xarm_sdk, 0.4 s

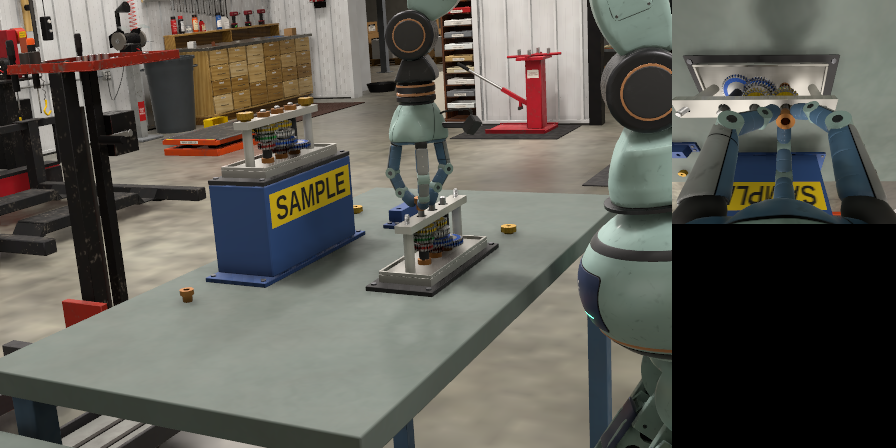R 304 -29 125, 0 0 -100, 81 59 0, 16, tips 0 -14 146, 14 9 146, -15 9 146. Base. Camera 262 1411 438, 12 -96 -23, -99 -11 -8
arm.set_servo_cartesian([304.5, -28.7, 125.3, 180.0, -0.2, 126.0])
arm.set_gripper_position(95)
arm.move_thumb(0.0, -13.6, 145.9)
arm.move_index(14.1, 8.8, 145.7)
arm.move_middle(-15.1, 8.9, 145.6)
base.move(0.0, 0.0, 0.0)

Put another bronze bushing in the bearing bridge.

arm.set_servo_cartesian([304.5, -28.7, 121.5, 179.9, -0.1, 126.0])
arm.set_gripper_position(7)
arm.move_thumb(0.0, -1.9, 140.0)
arm.move_index(-0.6, 1.3, 137.7)
arm.move_middle(0.2, 0.5, 136.7)
base.move(0.0, -0.1, 0.0)
